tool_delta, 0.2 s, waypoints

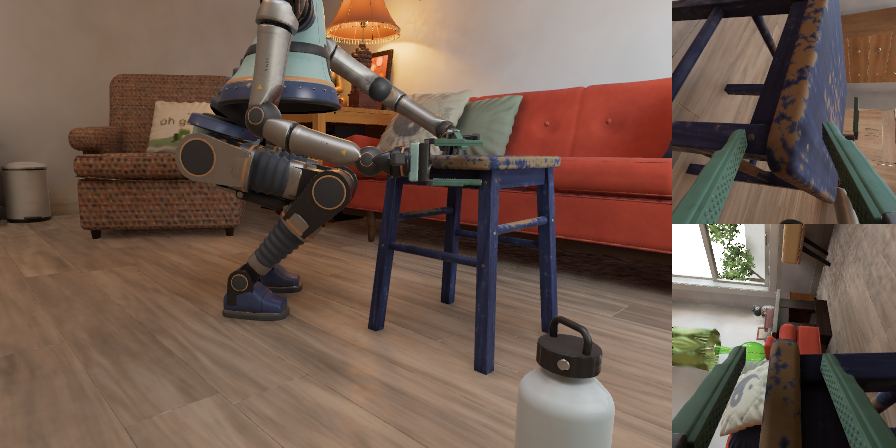R 293 23 970, 95 0 -31, 0 100 0, 69. L 370 23 1375, 1 40 -92, 0 -92 -40, 70. Camera 469, 0 16 99, 100 -1 0

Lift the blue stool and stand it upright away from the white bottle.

R500500500500500500497 L500500500500500500497
